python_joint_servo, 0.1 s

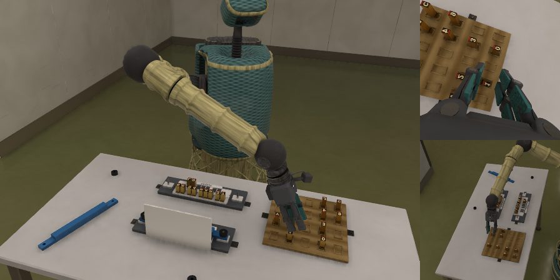R joints 123 17 54 92 132 43 -19, 797 120 971, 13 41 -91, 95 -30 0, 34. Torso joints 544. Base. Camera 1622 -180 1703, -87 4 -49, 3 100 2
arm.servo_j([2.142, 0.291, 0.948, 1.611, 2.297, 0.753, -0.330])
arm.gripper.move(0.034)
torso.move(0.544)
base.move(0.000, 0.000, 0.000)

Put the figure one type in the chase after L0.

arm.servo_j([2.137, 0.288, 0.946, 1.609, 2.292, 0.746, -0.328])
